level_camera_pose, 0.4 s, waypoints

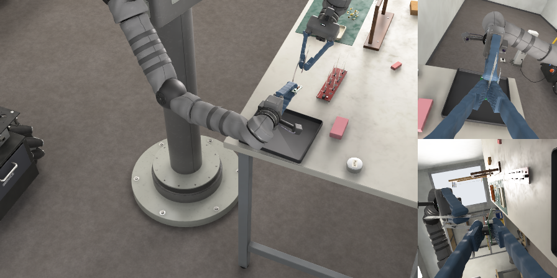R 214 1261 1391, 49 11 86, -6 99 -10, 11. L 259 1212 1450, -47 44 -76, -87 -8 49, 0. Camera 2217, -3 73 68, 100 4 0
R553815598549511586494599490011 L565803612453544424413492549000

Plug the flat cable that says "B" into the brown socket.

R553815598549511586494599490000 L563808607453544423414499551000
